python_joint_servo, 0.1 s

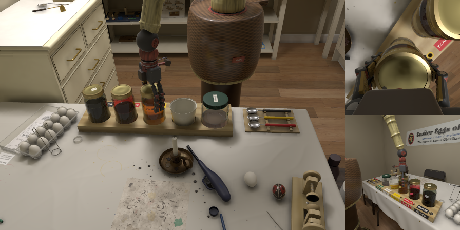R joints 55 30 43 86 -2 19 15, 340 -442 118, 1 -3 -100, -93 -37 0, 91. Torso joints 358. Camera 1325 -535 837, -77 14 -63, 22 97 -6
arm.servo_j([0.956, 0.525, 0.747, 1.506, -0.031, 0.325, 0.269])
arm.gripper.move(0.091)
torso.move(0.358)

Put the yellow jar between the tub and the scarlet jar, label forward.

arm.servo_j([0.956, 0.533, 0.749, 1.501, -0.032, 0.318, 0.270])
arm.gripper.move(0.080)
